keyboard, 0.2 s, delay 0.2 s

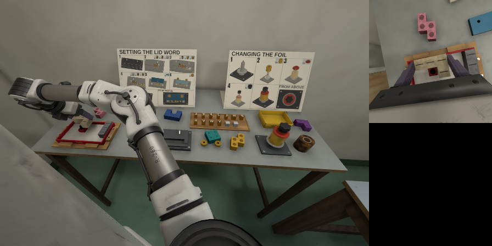R -469 433 485, 3 88 47, 100 0 -7, 81. Base. Camera 509, 0 70 72, 100 0 0

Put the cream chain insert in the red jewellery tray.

> a2 f4 s2 x3
